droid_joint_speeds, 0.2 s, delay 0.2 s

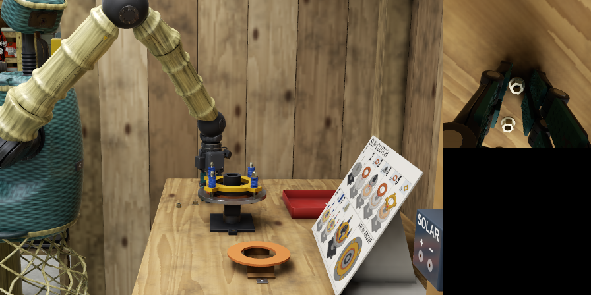R joints 138 7 38 114 -45 -42 27, 615 34 20, 0 0 -100, 59 -81 0, 26. Torso joints 498. Base. Camera 881 -1688 512, -13 97 -19, 99 14 1

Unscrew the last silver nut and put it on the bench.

[0.16, 0.09, 0.08, -0.02, 0.15, -0.20, -0.08, 0.77, 0.000, 0.000, 0.000, 0.00]
